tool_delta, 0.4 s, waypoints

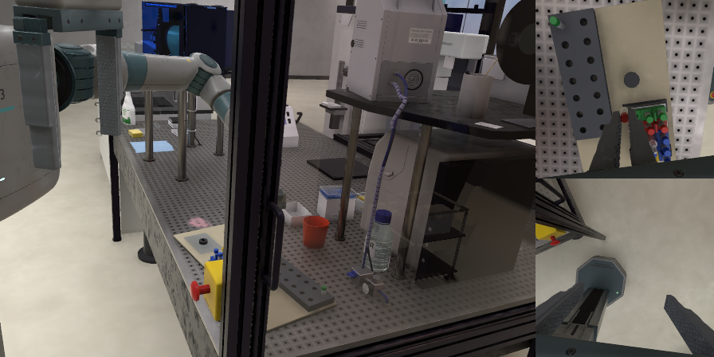R -197 150 505, 0 100 0, -14 0 -99, 128. L 22 628 1156, 1 100 0, -82 1 -57, 12. Base. Camera 1597, 2 34 94, 100 -7 0

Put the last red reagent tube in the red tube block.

R500500500500500500500 L450517508500499501488 B501500500
